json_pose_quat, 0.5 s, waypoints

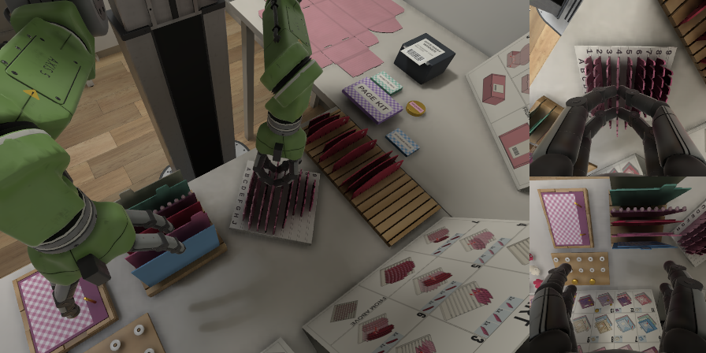R 453 -323 230, 0 0 -100, 0 100 0, 126, tips 18 -74 147, 18 74 147, -18 74 147, -18 -74 147. L 382 -8 86, 7 -8 -99, 72 69 -1, 0, tips 19 5 145, 18 -6 146, -18 -6 145, -18 5 145. Base. Camera 643 -239 654, -41 31 -86, 56 83 4
{"right": {"position": [0.453, -0.323, 0.230], "rotation": [0.001, 0.000, -1.000, 0.000], "gripper": 0.126, "thumb": [0.018, -0.074, 0.147], "index": [0.018, 0.074, 0.147], "middle": [-0.018, 0.074, 0.147], "ring": [-0.018, -0.074, 0.147]}, "left": {"position": [0.382, -0.008, 0.086], "rotation": [0.046, 0.391, 0.919, -0.024], "gripper": 0.000, "thumb": [0.019, 0.005, 0.145], "index": [0.018, -0.006, 0.146], "middle": [-0.018, -0.006, 0.145], "ring": [-0.018, 0.005, 0.145]}, "base": [0.000, 0.000, 0.000]}

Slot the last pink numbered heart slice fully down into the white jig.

{"right": {"position": [0.452, -0.323, 0.230]}, "left": {"position": [0.383, -0.007, 0.080], "rotation": [0.044, 0.390, 0.919, -0.030], "thumb": [0.019, -0.024, 0.124], "index": [0.018, 0.037, 0.110], "middle": [-0.018, 0.036, 0.111], "ring": [-0.018, -0.035, 0.113]}}
